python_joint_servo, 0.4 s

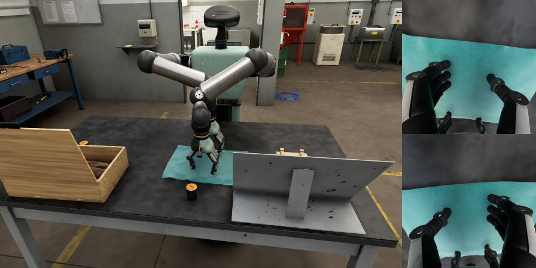R joints 106 12 -108 107 -70 11 96, 451 0 42, 0 3 -100, 2 100 3, 69, tips 0 -44 145, 23 43 147, 0 43 146, -23 43 146. L joints 110 -4 -128 69 -60 33 -106, 604 -5 39, -2 2 -100, -1 -100 -2, 69, tips 0 44 145, 23 -43 147, 0 -43 147, -23 -43 147. Torso joints 691. Base. Camera 1486 173 666, -87 -18 -46, -19 98 -3
right.servo_j([1.858, 0.206, -1.887, 1.870, -1.219, 0.189, 1.679])
right.gripper.move(0.069)
right.move_thumb(0.000, -0.044, 0.145)
right.move_index(0.023, 0.043, 0.147)
right.move_middle(0.000, 0.043, 0.146)
right.move_ring(-0.023, 0.043, 0.146)
left.servo_j([1.917, -0.075, -2.234, 1.196, -1.055, 0.570, -1.855])
left.gripper.move(0.069)
left.move_thumb(0.000, 0.044, 0.145)
left.move_index(0.023, -0.043, 0.147)
left.move_middle(0.000, -0.043, 0.147)
left.move_ring(-0.023, -0.043, 0.147)
torso.move(0.691)
base.move(0.000, 0.000, 0.000)

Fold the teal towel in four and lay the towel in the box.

right.servo_j([1.837, 0.208, -1.902, 1.866, -1.208, 0.166, 1.671])
right.gripper.move(0.070)
left.servo_j([1.898, -0.078, -2.241, 1.188, -1.044, 0.559, -1.854])
left.gripper.move(0.070)
left.move_index(0.023, -0.042, 0.147)
left.move_middle(0.000, -0.042, 0.147)
